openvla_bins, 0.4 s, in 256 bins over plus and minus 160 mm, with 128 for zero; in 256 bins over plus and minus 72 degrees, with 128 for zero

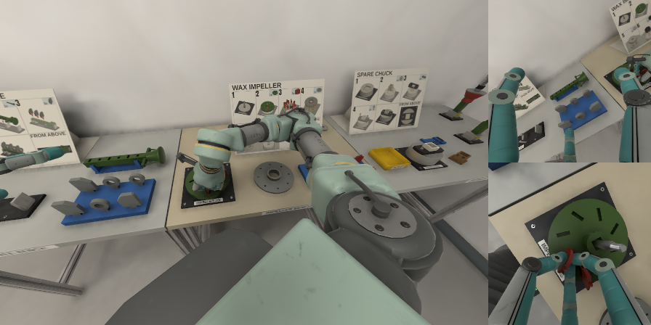R -127 80 560, -26 49 83, 74 -45 50, 4, tips 0 -12 146, 7 5 145, -8 5 145. L -376 -12 246, -3 -38 92, 100 -2 3, 142, tips 0 82 147, 71 -41 147, -71 -41 147. Base. Head -40 46. Camera 518, 0 -70 -72

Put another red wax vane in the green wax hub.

128 129 129 128 128 128 6 128 119 133 130 134 130 126 134 130 128 128 128 128 128 128 255 128 128 128 128 128 128 128 128 128 128 128 128 128 128
